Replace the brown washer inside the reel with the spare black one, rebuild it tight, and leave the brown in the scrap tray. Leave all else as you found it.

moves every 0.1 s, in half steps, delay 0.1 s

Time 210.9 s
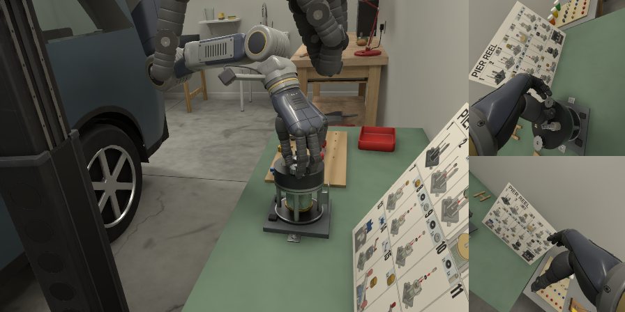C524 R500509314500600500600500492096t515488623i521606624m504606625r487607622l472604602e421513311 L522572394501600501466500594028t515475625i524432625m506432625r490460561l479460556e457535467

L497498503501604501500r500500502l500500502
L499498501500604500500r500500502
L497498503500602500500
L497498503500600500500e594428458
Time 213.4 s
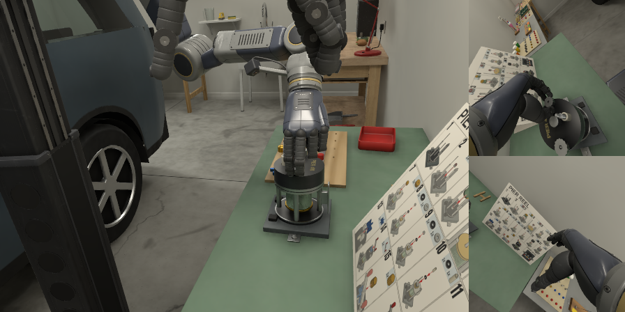C524 R500509314500600500600500492096t515488623i521606624m504606625r487607622l472604602e421513311 L522572394500600500510500600018t514470624i524437625m506437625r490460560l479461555e471529466

L499500501500400500500r500499497l500499498
L497498500500402500500l500499498
L497498500501402499500e447512492
L497500500501402499500e460506480
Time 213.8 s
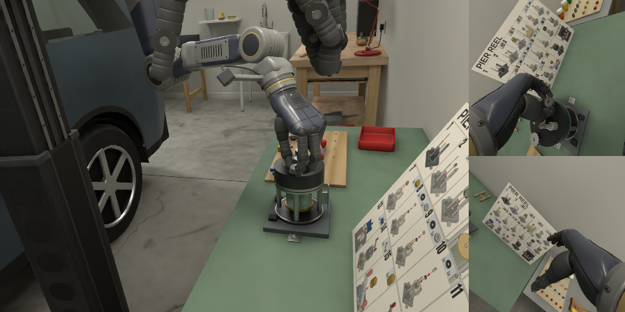C524 R500509314500600500600500492096t515488623i521606624m504606625r487607622l472604602e421513311 L522572394499600500439499580017t515469624i524437625m506437625r491459557l479460552e454535468

L499500499501402499500r499499499l500499499e477502469
L500500500501402499500
L500500500501400499500
L500500500501398499500t503486496r500498499e530486438
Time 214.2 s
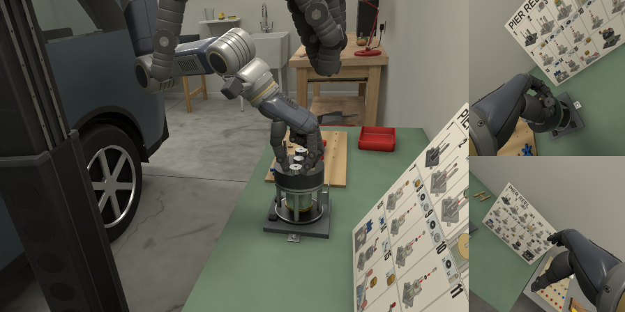C524 R500509314500600500600500492096t515488623i521606624m504606625r487607622l472604602e421513311 L522572394499600500402499518017t515470624i524438625m506437625r490458556l478459551e449536463

L500500500501396499500
L499500501501400499500
L499498501503436500500
L499498501501476501500
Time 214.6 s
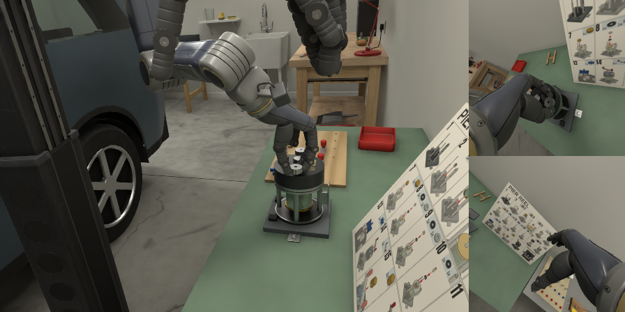C524 R500509314500600500600500492096t515488623i521606624m504606625r487607622l472604602e421513311 L522572394501600499414500448017t515470624i524438625m506438625r490457556l478459551e456532448

hold
hold
Lt503488497i499504499m500504498
L499500501501512501500t501495499i500502499m500502499
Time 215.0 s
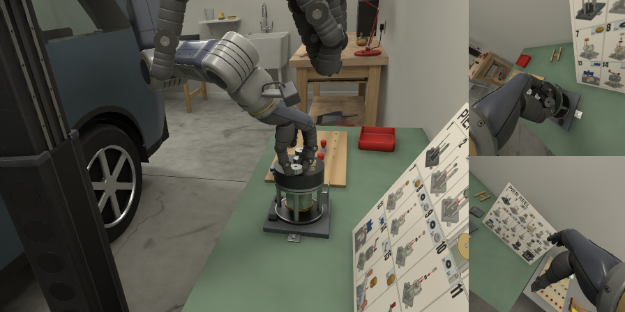C524 R500509314500600500600500492096t515488623i521606624m504606625r487607622l472604602e421513311 L522572394500600499417500444017t515470624i524438625m506438625r490457556l478459551e457531446

L500500500501548501500t500501500i500499500m500499500
L499500501500582500500t500502500i500498500m500498500
L497500503500598500500t500503500i500497500m500496500
L497500503501602499500t499503500i500496500m500496500
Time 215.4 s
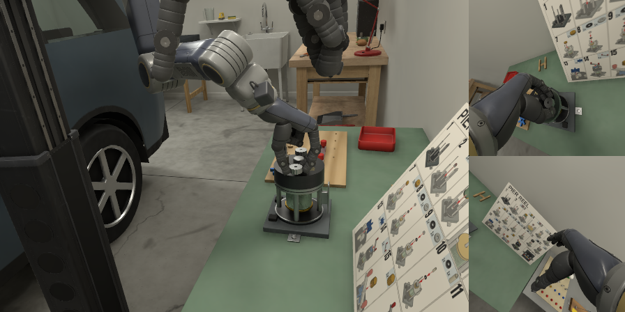C524 R500509314500600500600500492096t515488623i521606624m504606625r487607622l472604602e421513311 L522572394499600500401499483021t515473625i524436625m506436625r490457556l478459551e454533453

L499498501499602499500
L499498501499600499500t500501500i500497500m500498500r500501502l501502503e488504538
L499498501499598499500r500502506l500502505e511500530
L499500501500596500500r500502504l500502504e531496523
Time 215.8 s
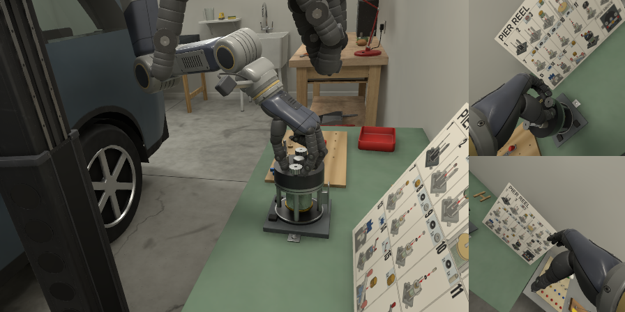C524 R500509314500600500600500492096t515488623i521606624m504606625r487607622l472604602e421513311 L522572394500600500417500556028t514475625i524433625m506433625r490458557l479460553e448536464

L499500501500598500500r500501506
L499500501500598500500r500501505l501500502
L497500503499600501500
L497500503500602503500
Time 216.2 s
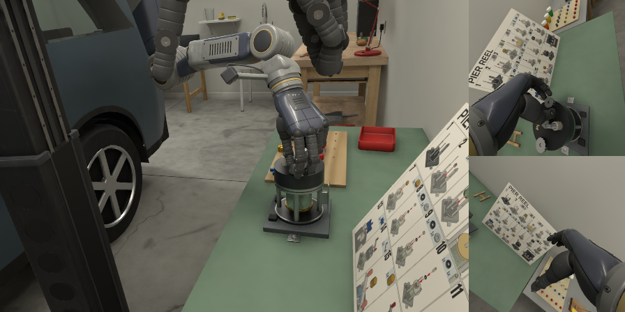C524 R500509314500600500600500492096t515488623i521606624m504606625r487607622l472604602e421513311 L522572394501600500475500597028t515475624i524432625m506432625r490460564l479461557e457534467

L497498503501604501500r500500501l500500502
L499498501500604500500
L499498501500604500500l500500502
L497498503500600500500
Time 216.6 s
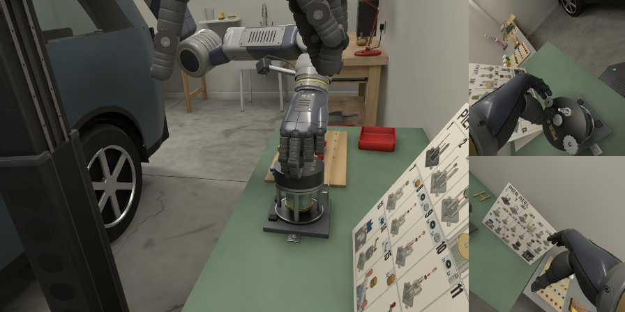C524 R500509314500600500600500492096t515488623i521606624m504606625r487607622l472604602e421513311 L522572394501600500550500587028t515475624i524432625m506432625r490460566l479461559e476527463

L497496503499570501500
L497496503499530501500
hold
hold
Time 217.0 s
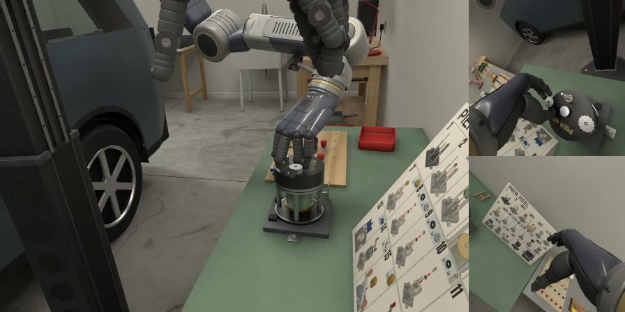C524 R500509313500600500600500492096t515488623i521606624m504606625r487607622l472604602e421513311 L522572394500600500581500559028t515475624i524432625m506432625r490460566l479461559e488517456

hold
hold
Lt500494500i500504500m500504500
hold
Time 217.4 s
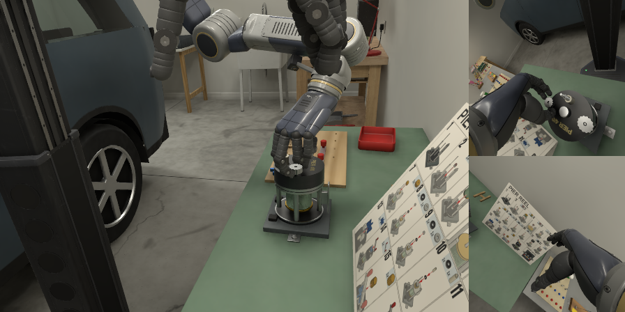C524 R500509314500600500600500492096t515488623i521606624m504606625r487607622l472604602e421513311 L522572394500600500580500559028t515475624i524432625m506432625r490460566l479461559e488517456

Li500504500m500504500
Lt500500499i500504500m500504500
Li500504500m500504500
Li500505500m500499500
Lt501494499i499501499m500501499
Lt501488498i499502499m500503499r500500498l500500498
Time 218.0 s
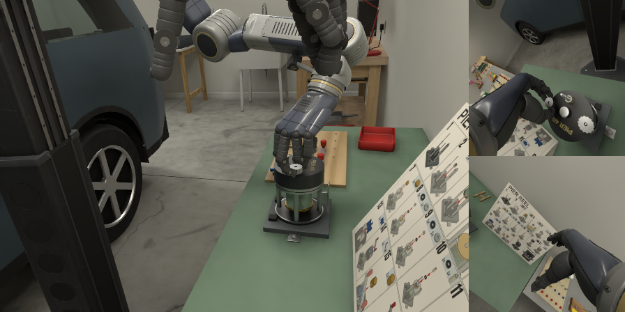C524 R500509314500600500600500492096t515488623i521606624m504606625r487607622l472604602e421513311 L522572394500600500580500559020t515473624i524438626m506437625r490460566l479461559e488517456

Lm500504499r500500497l501500497
Lt501491498i499503499
L497500503500488500500t501491498i499504499m499505498r500500497l501499497
L497500503501450499500r500500497
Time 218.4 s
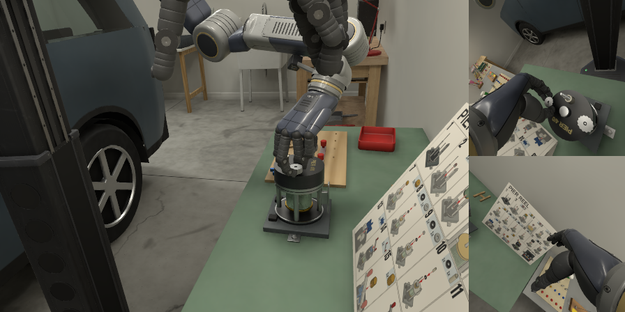C524 R500509314500600500600500492096t515488623i521606624m504606625r487607622l472604602e421513311 L522572394500600500580500560018t515470624i524437625m507437625r490460563l479461557e488517456

L497500503501414499500l500500498
L497500503500398500500t501490497i499505498m500505498r500500497l500500498
L499500501499396501500t501488497l500500498
L499500501499398499500t502487496i499506498m500506497r500499497l500499498
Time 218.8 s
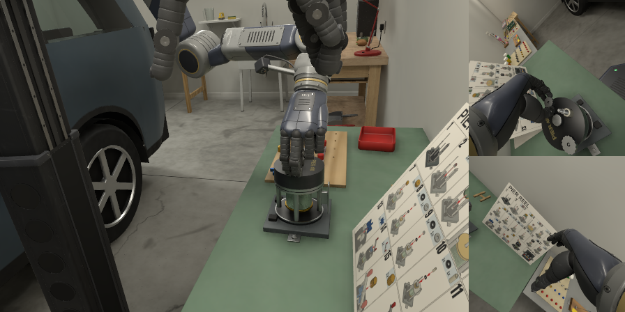C524 R500509314500600500600500492096t515488623i521606624m504606625r487607622l472604602e421513311 L522572394500600501529499596017t514470624i523438625m506437625r490460559l479460554e476527463

L499500501499398499500l500499498
L499498501500398500500
L499498501500400500500m500506498r499499499l500499499
L500498500500402500500e449510495
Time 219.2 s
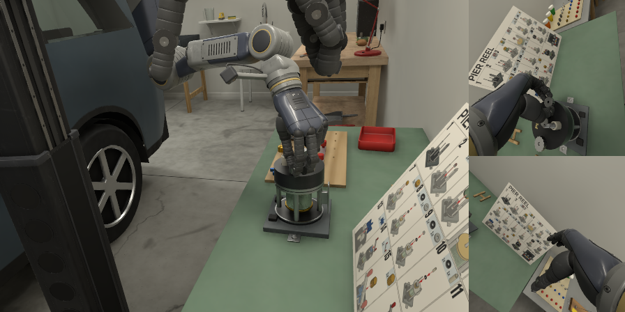C524 R500509314500600500600500492096t515488623i521606624m504606625r487607622l472604602e421513311 L522572394500600501455499589017t514469624i523438625m506437625r491459557l479459552e456535467

L499498501500402500500e461506481
L499500501500402500500r500499499e476502470
L499500501500402500500
L499500501501400499500
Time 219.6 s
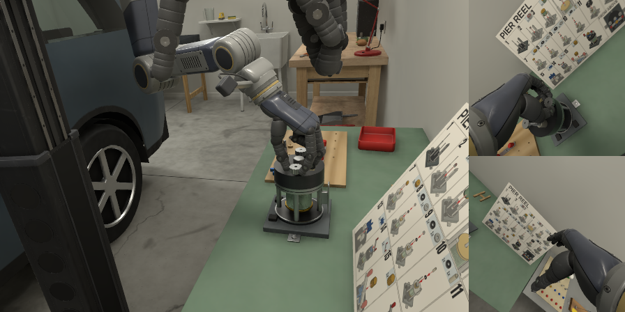C524 R500509314500600500600500492096t515488623i521606624m504606625r487607622l472604602e421513311 L522572394499600500407499536017t514469624i523438625m506437625r490458556l478458551e448536464

L500500503501396499500e529486436
L500500503500396500500
L499500501501400501500
L499498501501434501500
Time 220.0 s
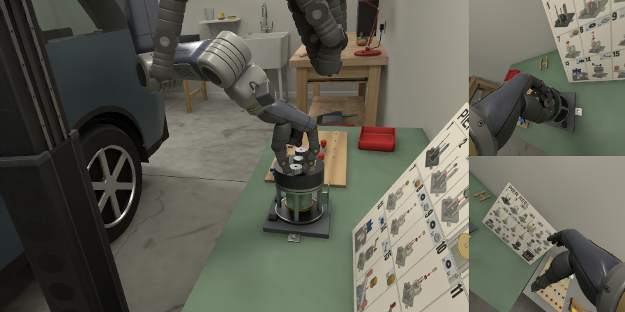C524 R500509314500600500600500492096t515488623i521606624m504606625r487607622l472604602e421513311 L522572394500600499407500462017t514470624i523438625m506437625r490458556l478458551e453533452

hold
L498498504501496501500
hold
Lt502489497i500504499r500499500
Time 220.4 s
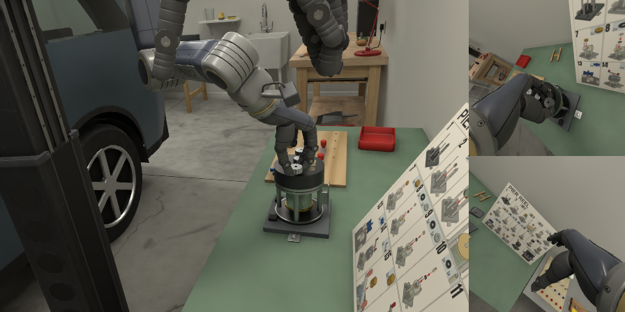C524 R500509314500600500600500492096t515488623i521606624m504606625r487607622l472604602e421513311 L522572394500600500417500445017t514470624i523438625m506437625r490458556l478458551e456531445

Lt500496499i500501499m500502499
L500500503500508500500t500501500i500499500m500499500r500501500
L500500503500542500500t500502500i499498500m500498500r500501500
L497500503500580500500t500503500i500497500m500496500
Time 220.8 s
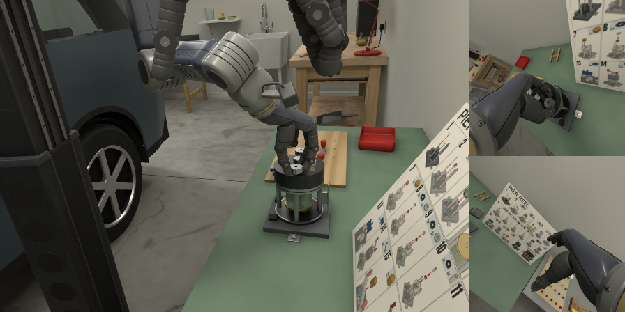C524 R500509314500600500600500492096t515488623i521606624m504606625r487607622l472604602e421513311 L522572394500600500413500450020t514472624i524438625m506436625r490458556l478458551e456531445

L496500504500598500500i500497500
L498498504500602500500
L497498503500600500500i500498500m500499500r500500503l500501501
L499498501499598499500t501501500i500498500m500499500r500501504l500502505
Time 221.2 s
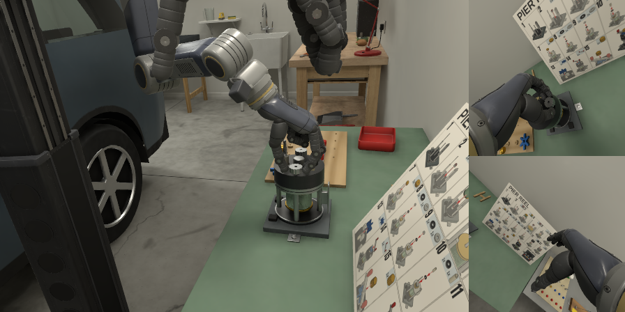C524 R500509314500600500600500492096t515488623i521606624m504606625r487607622l472604602e421513311 L522572394499600501402499520025t514474624i523434625m506433625r490458556l478458551e449535459

L500498500497598500500r500503504l500501504e508502533
L500498500497598500500r500501506e534498529
L498500504500600500500i500499500l501501503
L498500504500598500500
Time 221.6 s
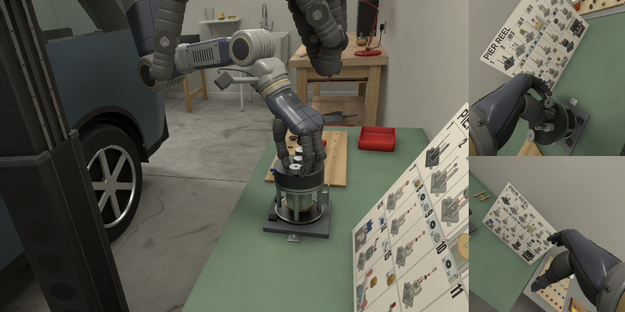C524 R500509314500600500600500492096t515488623i521606624m504606625r487607622l472604602e421513311 L522572394500600500440500580027t515475624i523433625m506432625r490460563l478460555e451536466

L497500503499600501500r500500502l501501503
L497498503499602501500
L499498501500602500500r500500501
L499498501500602500500l500500501
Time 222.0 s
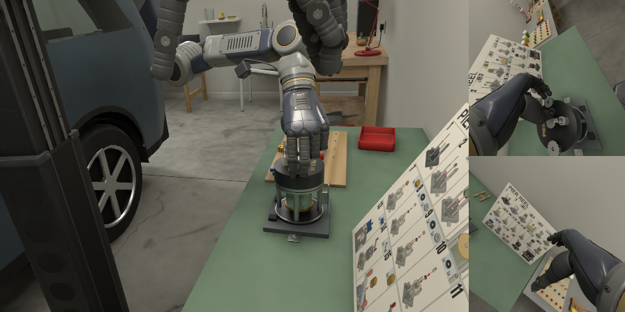C524 R500509314500600500600500492096t515488623i521606624m504606625r487607622l472604602e421513311 L522572394500600500520500598028t515475624i523432625m506432625r490460566l479461559e470530464

L497498503500604500500e601438471
L497498503500604500500
L500498506499574501500
L497498503499532501500
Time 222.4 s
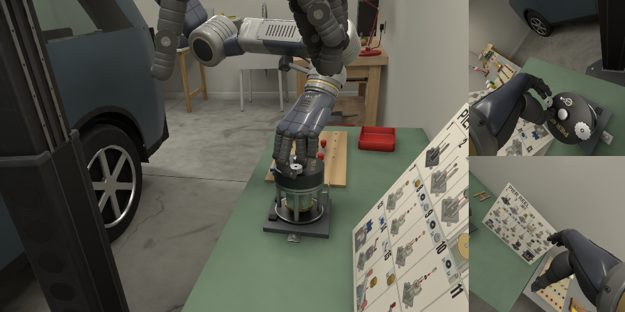C524 R500509314500600500600500492096t515488623i521606624m504606625r487607622l472604602e421513311 L522572394500600500576500565028t515475624i523432625m506432625r490460566l479461559e485520458

L497498503500508500500
hold
Li500499500
Lt500496500i500503500m500504500
